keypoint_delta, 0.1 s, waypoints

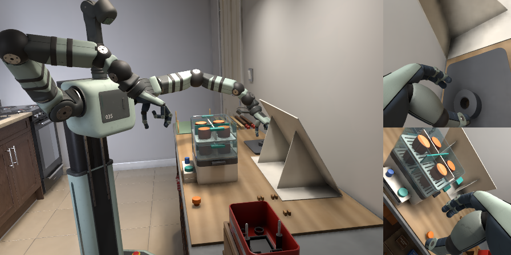R -127 203 922, 1 100 -2, 97 0 23, 49, tips 13 8 104, 20 70 105, 6 70 105, -9 33 55. L 333 390 1379, 0 100 -1, -70 1 71, 58, tips 12 -4 104, 20 -74 105, 5 -74 105, -8 -33 55. Base. Camera 462, -1 23 97, 100 6 0

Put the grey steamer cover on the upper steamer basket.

R501500499493500500502501501t500500500i501499500m500500500r500500500 L500510500497500503503500497t500500500i500501500m500501500r500500500 B500500500
